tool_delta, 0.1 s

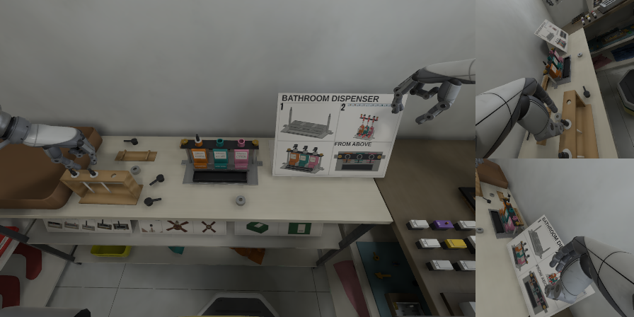R 424 326 411, 0 100 0, -55 0 83, 36, tips 14 24 134, 26 77 136, 7 77 135, -11 43 71. L -447 480 371, 0 100 0, -88 0 -47, 12, tips 15 -31 134, 16 -71 136, 7 -47 80, -11 -43 71. Base. Head 1 51. Camera 653, 0 78 63, 100 0 0

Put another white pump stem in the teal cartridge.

R500500500500500500501t500501500i500500500m501499500r500500500 L500500504500500500499t500500500i500500500m500500500r500500500 B500500500
